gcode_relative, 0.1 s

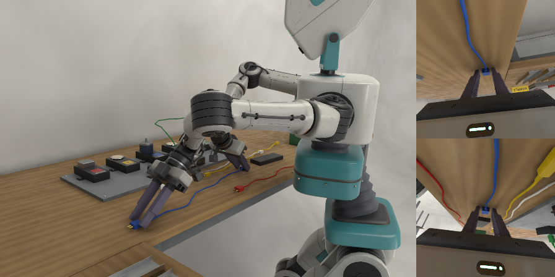R 348 -162 17, -26 -66 -71, 93 -36 0, 35. L 498 373 17, 32 63 -70, -89 45 0, 35. Base. Camera 54 1157 474, 30 -92 -25, -95 -32 3

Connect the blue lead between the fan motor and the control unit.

T1 G91 G1 X0.0 Y0.0 Z0.0 A0.0 B0.0 C0.0 S0.0
T2 G91 G1 X0.0 Y0.0 Z0.0 A0.0 B0.0 C0.0 S0.0
